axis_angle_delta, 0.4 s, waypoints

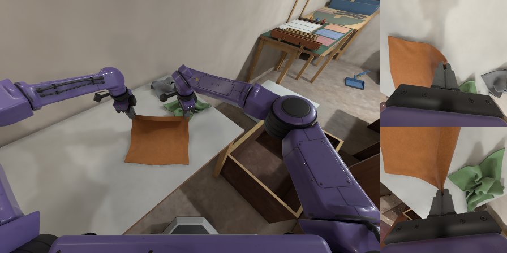R 591 18 932, 10 -1 -99, 92 38 9, 5. L 589 276 932, 10 0 -99, 99 0 10, 6. Base. Head 0 52. Camera 126 0 1426, 62 0 -78, 0 -100 0

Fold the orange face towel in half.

right position: -3.4 0.2 -0.9; rotation: 0.12 0.99 0.00 4.6; gripper: 0.7
left position: -2.9 0.3 -0.8; rotation: -0.01 1.00 0.00 4.2; gripper: 0.7
base: 0.0 0.0 0.0
head: 0.1 0.0
